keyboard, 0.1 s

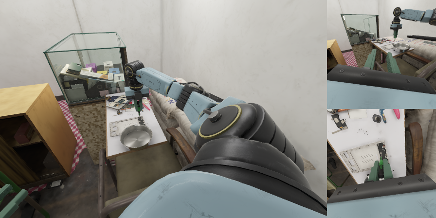R -131 420 616, -1 100 0, 95 1 31, 12. L -363 361 165, 18 0 98, 95 26 -18, 30. Camera 1234, 0 57 82, 100 0 0

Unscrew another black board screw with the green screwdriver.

R> d6 s8 e4 x12
